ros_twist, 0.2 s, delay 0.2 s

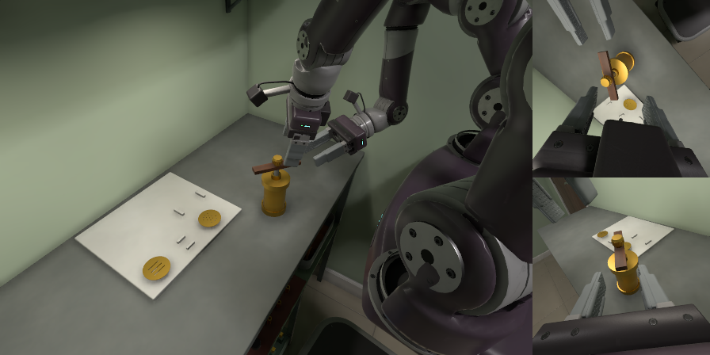R 373 -98 161, 45 81 -38, 87 -49 -2, 50. L 370 14 242, 25 -14 -96, -60 75 -26, 70. Base. Camera 110 437 575, 46 -61 -65, -78 -63 4

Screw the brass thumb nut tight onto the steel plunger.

right_twist: {linear: {x: -0.011, y: -0.023, z: 0.006}, angular: {x: 0.01, y: -0.01, z: -0.02}}
right_gripper: {position: 0.050}
left_twist: {linear: {x: 0.002, y: 0.000, z: -0.001}, angular: {x: 0.00, y: 0.00, z: 0.00}}
left_gripper: {position: 0.070}
cmd_vel: {linear: {x: 0.000, y: 0.000}, angular: {z: 0.00}}
